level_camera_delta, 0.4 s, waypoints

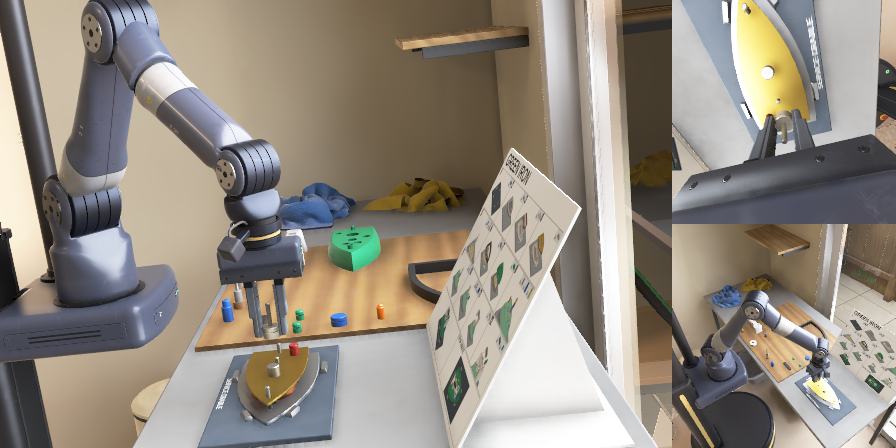R -140 393 1146, 0 100 1, -100 0 3, 23. Base. Camera 1269, -3 22 97, 99 12 0

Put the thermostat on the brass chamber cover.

R504517484499500500489 B500500500
